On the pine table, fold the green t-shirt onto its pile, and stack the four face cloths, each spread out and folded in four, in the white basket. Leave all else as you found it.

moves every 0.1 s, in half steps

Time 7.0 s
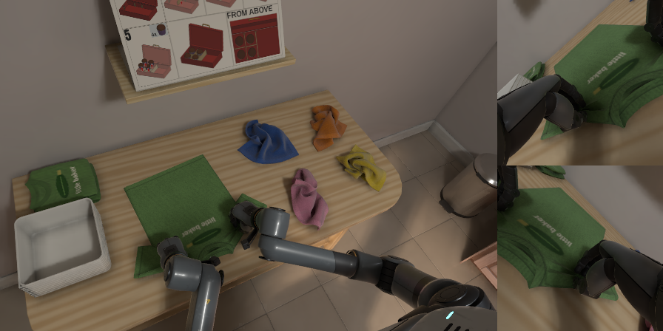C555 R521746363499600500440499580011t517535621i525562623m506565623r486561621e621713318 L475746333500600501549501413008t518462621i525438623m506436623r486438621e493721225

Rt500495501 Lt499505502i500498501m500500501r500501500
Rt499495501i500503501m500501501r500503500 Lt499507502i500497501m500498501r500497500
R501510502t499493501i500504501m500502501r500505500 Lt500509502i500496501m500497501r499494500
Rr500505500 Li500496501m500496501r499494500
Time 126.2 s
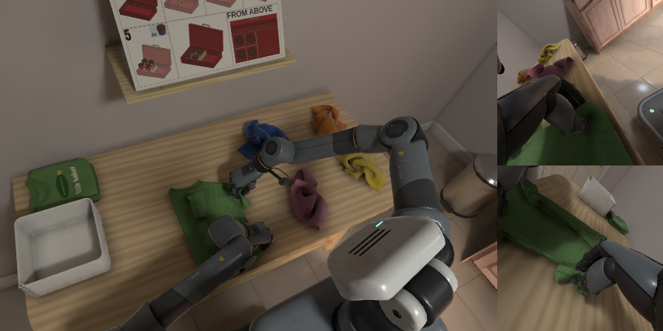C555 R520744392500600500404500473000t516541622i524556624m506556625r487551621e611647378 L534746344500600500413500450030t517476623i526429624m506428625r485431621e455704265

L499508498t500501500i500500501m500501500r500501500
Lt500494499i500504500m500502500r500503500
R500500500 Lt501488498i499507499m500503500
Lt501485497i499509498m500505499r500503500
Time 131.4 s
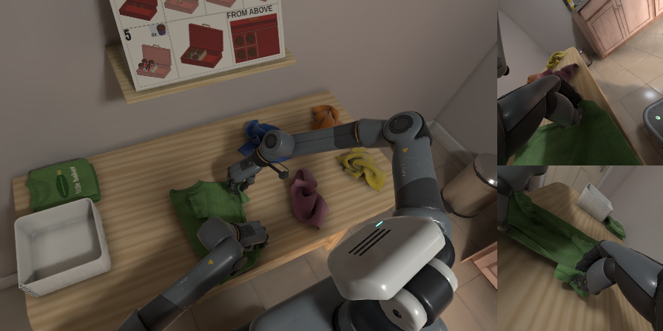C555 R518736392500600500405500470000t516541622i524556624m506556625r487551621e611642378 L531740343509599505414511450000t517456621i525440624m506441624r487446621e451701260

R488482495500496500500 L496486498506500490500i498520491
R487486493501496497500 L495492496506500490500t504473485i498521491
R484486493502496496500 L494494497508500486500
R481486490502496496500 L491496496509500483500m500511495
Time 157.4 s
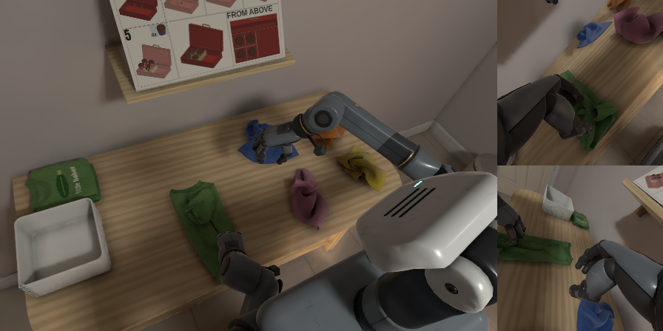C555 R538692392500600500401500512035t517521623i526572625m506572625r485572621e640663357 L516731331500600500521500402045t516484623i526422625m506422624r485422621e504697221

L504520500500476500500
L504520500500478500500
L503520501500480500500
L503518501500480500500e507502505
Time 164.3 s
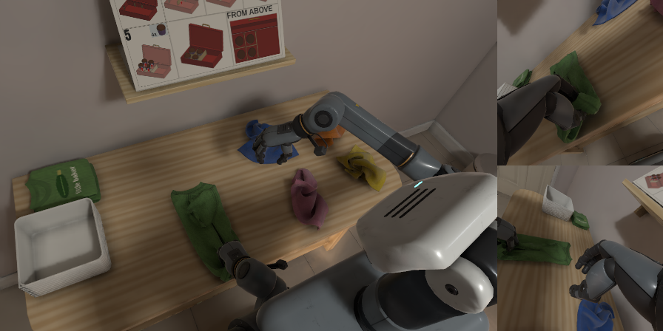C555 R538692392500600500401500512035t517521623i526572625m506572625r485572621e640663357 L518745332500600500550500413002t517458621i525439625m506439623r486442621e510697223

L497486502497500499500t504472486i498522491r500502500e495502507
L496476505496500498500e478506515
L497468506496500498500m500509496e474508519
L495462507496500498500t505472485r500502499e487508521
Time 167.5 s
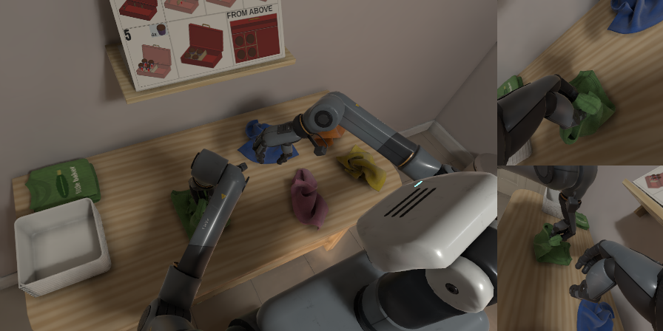C555 R539692392500600500401500512035t517521623i526572625m506572625r485572621e640663357 L496719367520591464546459421002t517458621i525439625m506439624r487444621e480692279

L483514526494500497500e485482527
L483516526494500497500
L485516527495500496500
L487518526495500496500
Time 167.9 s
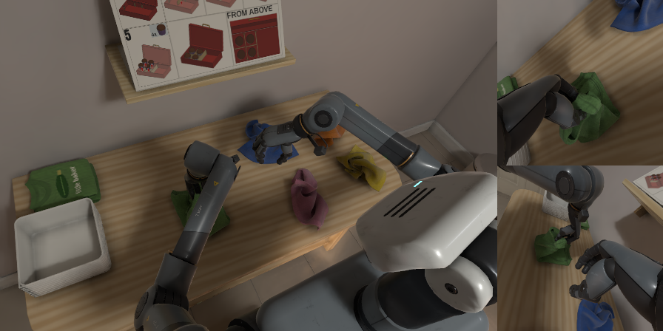C555 R538692392500600500401500512035t517521623i526572625m506572625r485572621e640663357 L493723372523589460544454423002t517458621i525439625m506439624r487444621e478689285

L488518523495500496500r500501500
L487520521496500498500
L485522522496500498500e485480522
L488526523496500498500e479474523
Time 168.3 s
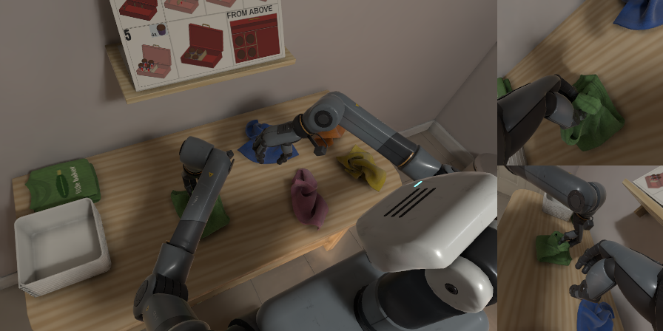C555 R539692392500600500401500512035t517521623i526572625m506572625r485572621e640663357 L490727377525587456543450425001t517458621i525439625m506440624r487445621e477686290

L485528522495498498500
L487530521496500498500
L490528519496500498500
L491526517496500498500
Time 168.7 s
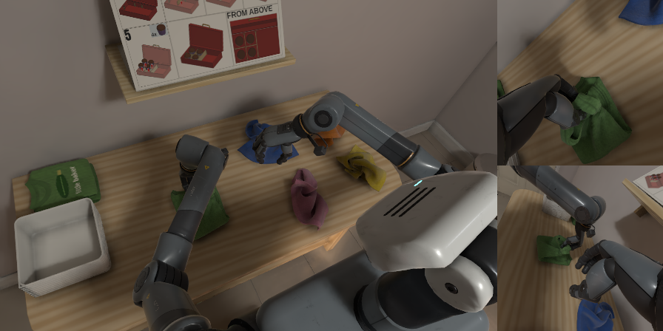C555 R538692392500600500401500512035t517521623i526572625m506572625r485572621e640663357 L488733382526584453543446427001t517458621i525439625m506440624r487445621e477681295

L490522515e495484519
L493518511499500498500e490484515
L493512508e493488511
hold
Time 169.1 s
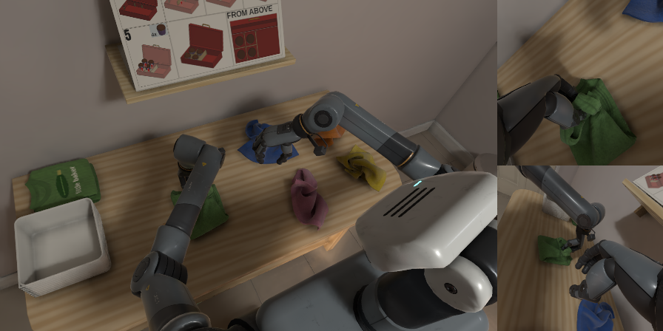C555 R538692392500600500401500512035t517521623i526572625m506572625r485572621e640663357 L486737384527583452542445428001t517458621i525439625m506440624r487445621e476678299

L498500501500500500500
hold
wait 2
L499500503503500501500
L498500505
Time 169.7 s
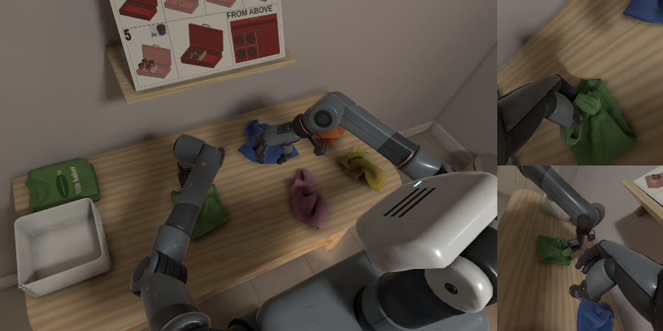C555 R538692392500600500401500512035t517521623i526572625m506572625r485572621e640663357 L486737384527584453542446428001t517458621i525439625m506440624r487445621e476678299

L495500507504500502500
L494500510505500502500
L494500510505500502500
L496500509506500503500
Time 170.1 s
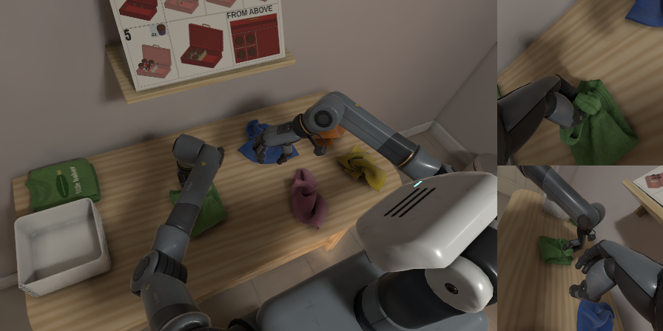C555 R538692392500600500401500512035t517521623i526572625m506572625r485572621e640663357 L485737386526586456543448426001t517458621i525439625m506440624r487445621e476678299

L497500506507500505500
L498500504507500505500t505471485i498522491
L498500504509500504500t504479490i499518493m500508497r500499500
L498500504509500504500t501496499i499507498m500502500r500496500
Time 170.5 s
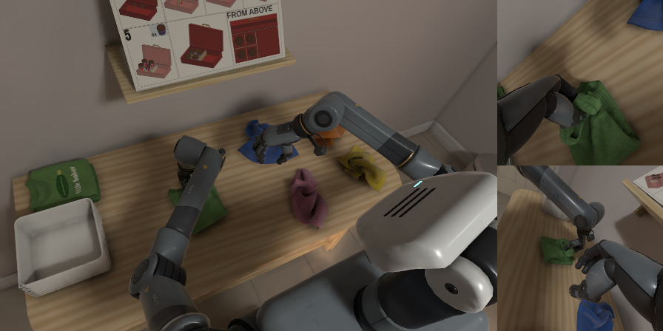C555 R538692392500600500401500512035t517521623i526572625m506572625r485572621e640663357 L484737388523589461544454423002t517458622i525439625m506440624r487445621e475679297

L498502504510500506500t500509502i500500499m500499501r499494500
L499502503510500506500t500510502i500499500
L498502501511500507500t500514501i500495500m500495500r499493500
L498500501511500507500t500508500i500497500m500498500r500498500
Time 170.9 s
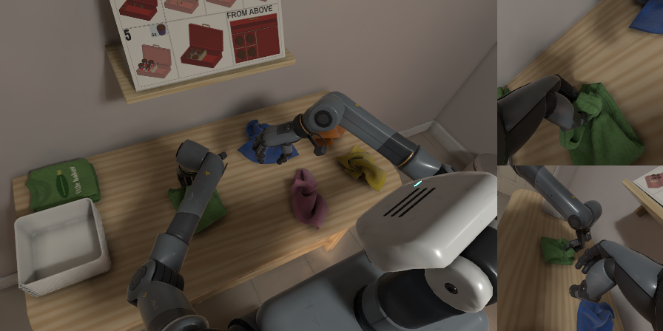C555 R538692392500600500401500512035t517521623i526572625m506572625r485572621e640663357 L484738389519593468546463420013t517468624i525438625m506438625r486438621e474681294

L498502501511500507500t500508500i501494500m500494500r499494500
L499500503513500507500t500501500i500498500m500498500r500498500
L498500504513500507500t500504500i501494500m500494500r499494500
L498502504510500506500t500501500i500497500m500497500r500497500
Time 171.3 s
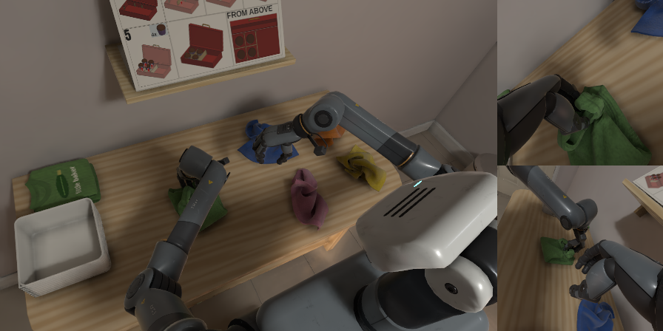C555 R538692392500600500401500512035t517521623i526572625m506572625r485572621e640663357 L483738390514596476548472417024t517474623i525433625m506433625r486433621e473683291

L498500504510500506500t500504500i500496500m500496500r500495500
L498502504510500506500
L497502506510500506500r500498500
L496500509509500504500
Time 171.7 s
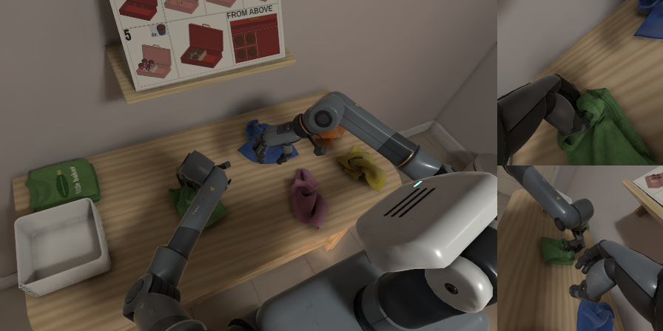C555 R538692392500600500401500512035t517521623i526572625m506572625r485572621e640663357 L482738391510598484549481415031t517477623i526429625m506429625r485429621e473684289

L493500513507500505500
L491500517507500505500
L492500518509500504500
L490502519509500504500
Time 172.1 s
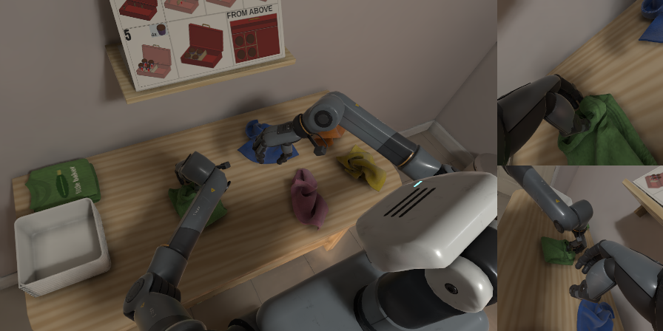C555 R538692392500600500401500512035t517521623i526572625m506572625r485572621e640663357 L481739395507599490550488414032t517478623i526429625m506429625r485429621e473684289

L489500520507500505500
L489500520508500507500
L489502520510500506500
L489502520509500504500
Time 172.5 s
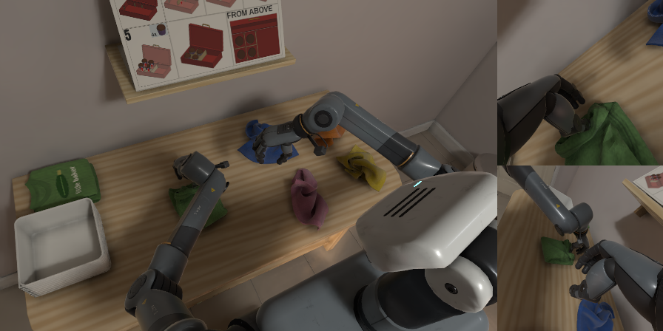C555 R538692392500600500401500512035t517521623i526572625m506572625r485572621e640663357 L478739399502600496550495413032t517478623i526429625m506429625r485429621e474683291

L490500519506500503500
L491500517506500503500
L492500514507500505500
L493500513507500505500
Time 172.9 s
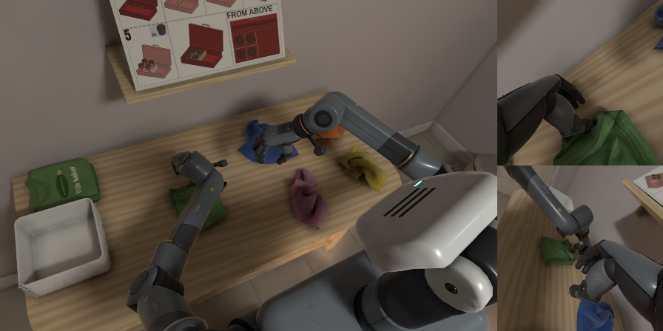C555 R538692392500600500401500512035t517521623i526572625m506572625r485572621e640663357 L476739403500600501550501413032t517478623i526429625m506429625r485429621e475683292

L496500509506500503500
L498500504506500503500
L499496498506500503500
L498490497506502503500e487500489
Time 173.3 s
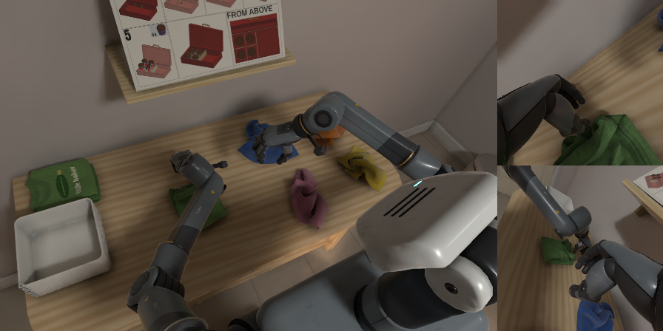C555 R538692392500600500401500512035t517521623i526572625m506572625r485572621e640663357 L475739405497600506550506413032t517478623i526429625m506429625r485429621e475683291

L494482494504504502500
L492474491504504502500
L490470487505506502500
L489466485506508503500
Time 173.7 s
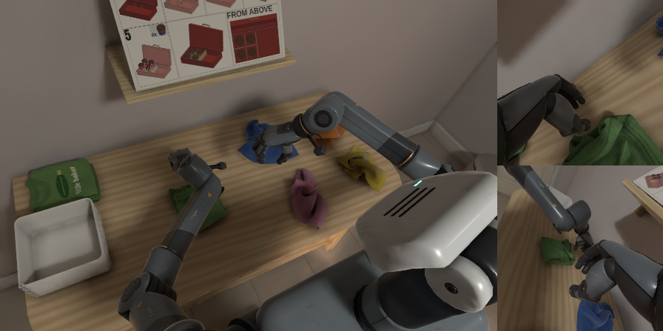C555 R538692392500600500401500512035t517521623i526572625m506572625r485572621e640663357 L474734403495599509547511412032t517478623i526429625m506429625r485429621e470683288

L490464483504508502500
L489464481503508501500
L486468480503508501500
L486472480501510502500
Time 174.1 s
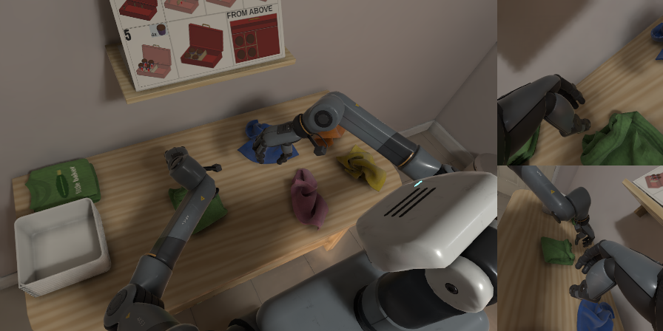C555 R538692392500600500401500512035t517521623i526572625m506572625r485572621e640663357 L471726399495599513541514410032t517478623i526429625m506429625r485429621e465683282

L487472477500510500500
L488474470500510500500
L486476462499512498500
L486476455497514499500
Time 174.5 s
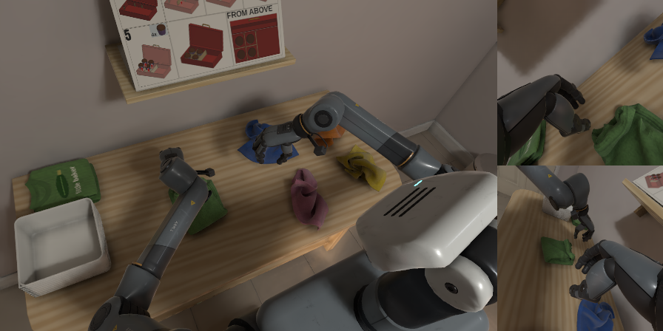C555 R538692392500600500401500512035t517521623i526572625m506572625r485572621e640663357 L468721393496599513533514407032t517478623i526429625m506429625r485429621e459682275

L486476446497516499500e460482449
L484474443497516499500
L484476440497516499500
L486478439497516499500
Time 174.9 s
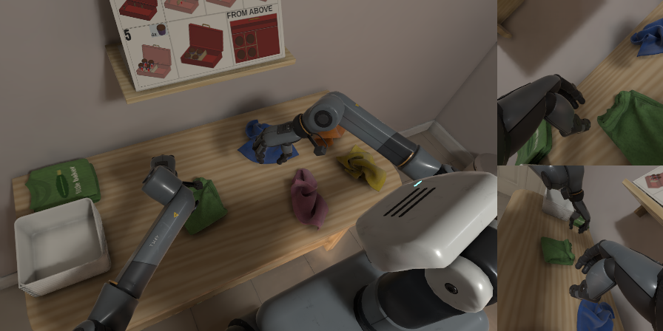C555 R538692392500600500401500512035t517521623i526572625m506572625r485572621e640663357 L465715381497599512522512403032t517478623i526429625m506429625r485429621e451678263

L487480441496516500500
L488480442496516500500
L488482447497514499500
L490486453497512499500
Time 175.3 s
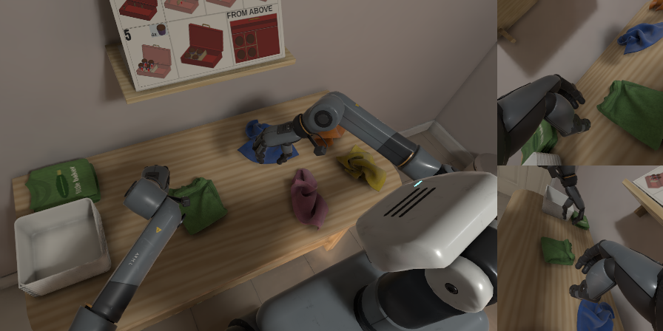C555 R538692392500600500401500512035t517521623i526572625m506572625r485572621e640663357 L463711368499599510511510401032t517478623i526429625m506429625r485429621e445672251

L491488464497510499500
L494490473497508499500
L496494484
hold
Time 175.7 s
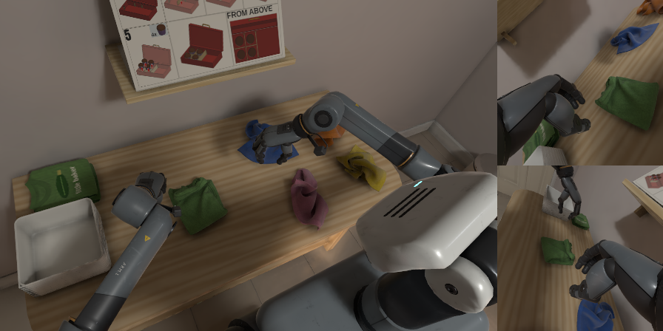C555 R538692392500600500401500512035t517521623i526572625m506572625r485572621e640663357 L461709362500600509505509401032t517478623i526429625m506429625r485429621e443667245

hold
hold
Lt505498500i500496501m500499500
Lt529485498i502477500m500487503r500495501
Lt548465486i505452491m500459502r498475502
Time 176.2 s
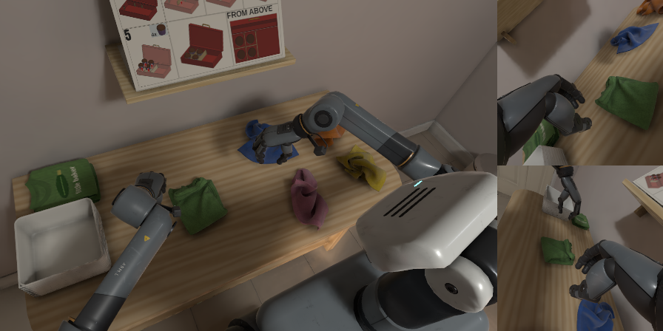C555 R538692392500600500401500512035t517521623i526572625m506572625r485572621e640663357 L461709362500600509505509401034t525475624i526423626m506426625r485428621e443667245

Lt547447469i506443479m500441492r496456496
Lt521438457i505452473m500439479r495444483
Lt496450463r496456479
Lt486471479
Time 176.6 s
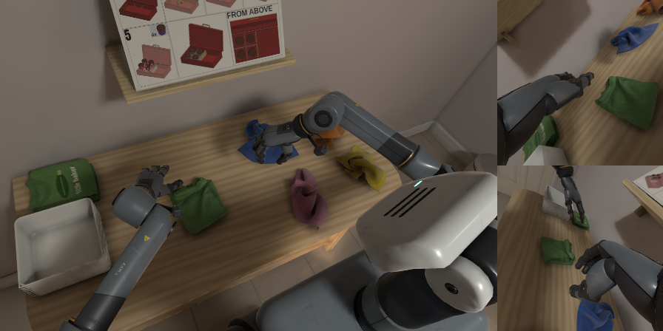C555 R538692392500600500401500512035t517521623i526572625m506572625r485572621e640663357 L461709362500600509505509401034t572410583i533361601m506358611r480370610e443667245

Lt490489493i501496495m500491491r499490492
Lt493495498i500498498m500493493r499493493
L504504502502498499500r499494494
L509510508504496500500t497498499
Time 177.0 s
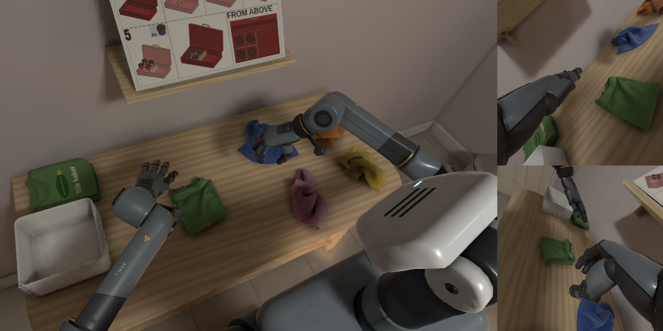C555 R538692392500600500401500512035t517521623i526572625m506572625r485572621e640663357 L461709362500600509506509401029t559398575i533357596m506348602r478357599e443668245

L517516513505494502500
L522520518507492501500
L525524520510488501500t501500500
L527526524511488503500
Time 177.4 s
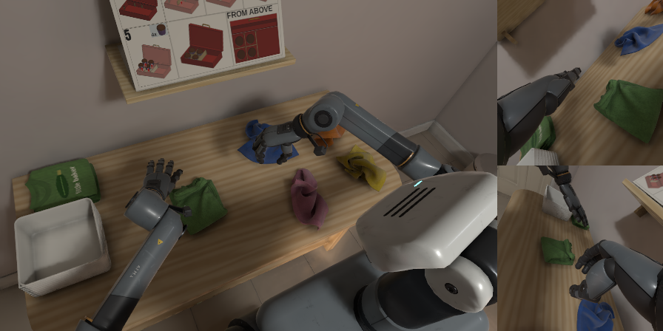C555 R538692392500600500401500512035t517521623i526572625m506572625r485572621e640663357 L465713366498599515512515402028t559397574i533357597m506347601r478356597e448675247

L530528524513488502500t499499500
L531530526513486502500t497499500
L533532525513486502500t498499500
L533532525513486502500e546540516
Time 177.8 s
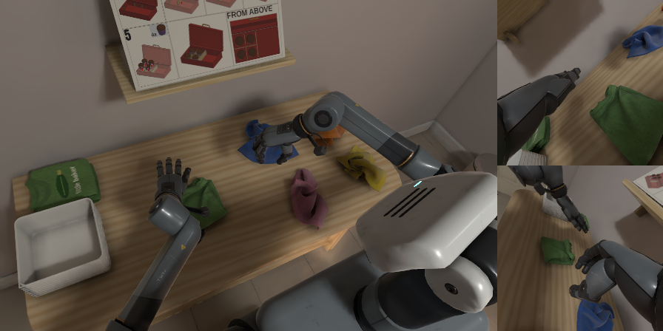C555 R538692392500600500401500512035t517521623i526572625m506572625r485572621e640663357 L472720372495597523521524405028t558397574i533357597m506347601r478356597e458685250

L530532524511488503500
L529532523511488503500t501500500
L528530521511488503500
L523530517509490504500t499500500
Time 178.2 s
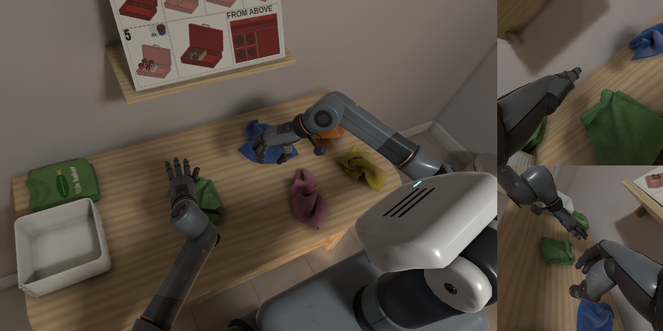C555 R538692392500600500401500512035t517521623i526572625m506572625r485572621e640663357 L478726377491595530530532410028t560397574i533357597m506347601r478356597e468692253

L518530515506492503500t497499500
L514528513505492502500
L513528511506492503500t496498500
L513530511506492503500t501500500
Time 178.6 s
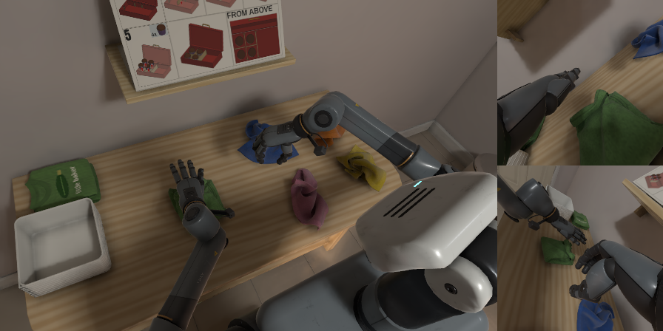C555 R538692392500600500401500512035t517521623i526572625m506572625r485572621e640663357 L482733380486593534534537414027t557396574i533357597m506347601r478356597e476696255

L512530509505492502500
L512530509505492502500
L511530507505494502500t501500500
L511530507504494502500e518504511
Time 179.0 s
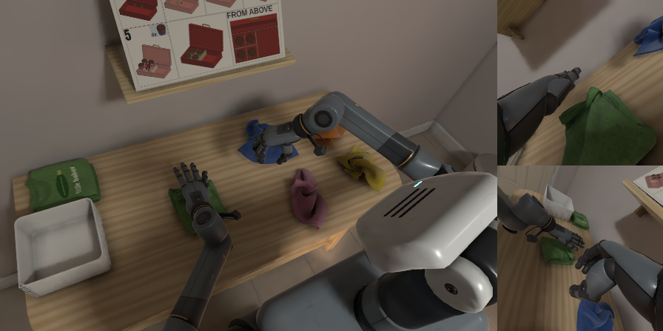C555 R538692392500600500401500512035t517521623i526572625m506572625r485572621e640663357 L484739383483591537539541417028t559397574i533357597m506347601r478356597e482699257

L508526507504494502500
L508522507504494502500
L507522505503496501500
L506516503503498501500t498499500
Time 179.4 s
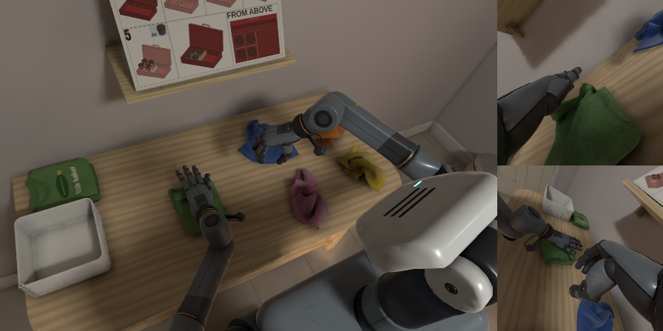C555 R538692392500600500401500512035t517521623i526572625m506572625r485572621e640663357 L486744384480590538541543420029t560398574i533357597m506347601r478356597e485699259

L504510502503498501500
hold
Lt501500500
hold
hold
